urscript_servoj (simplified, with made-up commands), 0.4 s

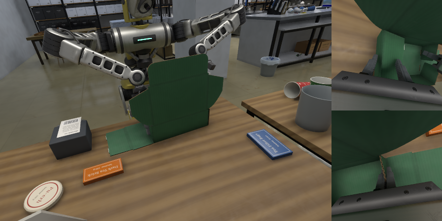R joints 104 29 -124 105 -110 56 -97, 497 -117 31, 39 1 -92, 3 -100 0, 2. L joints 110 44 -121 123 -114 47 -93, 446 107 85, 42 -28 -86, -9 -96 26, 50. Torso joints 332. Base. Camera 1047 -221 448, -82 26 -51, 35 94 -8
right: servoj([1.8162, 0.5062, -2.1615, 1.8311, -1.9282, 0.9693, -1.6896])
right: rq_move(250)
left: servoj([1.9169, 0.7661, -2.1195, 2.1398, -1.9841, 0.8271, -1.6240])
left: rq_move(138)
set_torso([0.332])
set_base([0.000, 0.000, 0.0000])

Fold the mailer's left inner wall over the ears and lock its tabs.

right: servoj([1.8145, 0.5058, -2.1624, 1.8298, -1.9291, 0.9671, -1.6907])
right: rq_move(255)
left: servoj([1.9230, 0.6553, -2.1169, 2.1098, -1.9908, 0.9620, -1.5335])
left: rq_move(139)
